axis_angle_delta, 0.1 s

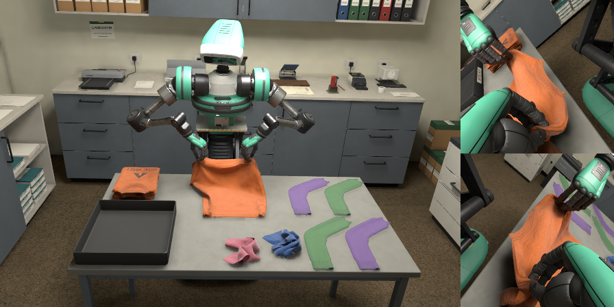R 324 -127 137, 0 -9 -100, 4 100 -9, 0, tips 16 47 121, 22 59 125, 4 58 124, -12 54 122, -28 56 109. L 320 135 138, 1 8 -100, 4 100 8, 0, tips 15 -44 123, 26 -55 126, 3 -56 125, -13 -50 122, -28 -52 109. Base. Camera 2068 -86 1012, -90 6 -44, 5 100 3

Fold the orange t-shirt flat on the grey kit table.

right position: -0.6 0.8 -1.4; rotation: 0.95 -0.31 -0.03 0.8; thumb: 0.3 2.0 -1.0; index: -0.2 -1.7 -0.7; middle: 0.0 -0.6 -0.2; ring: 0.0 -0.1 0.0; little: 0.0 0.0 0.0
left position: -0.5 -0.8 -1.5; rotation: -0.98 -0.17 0.01 1.1; thumb: 0.3 -2.5 -1.3; index: -0.6 1.7 -0.8; middle: 0.1 0.9 -0.4; ring: 0.0 0.1 0.0; little: 0.0 0.1 0.0
base: 0.0 0.0 0.0
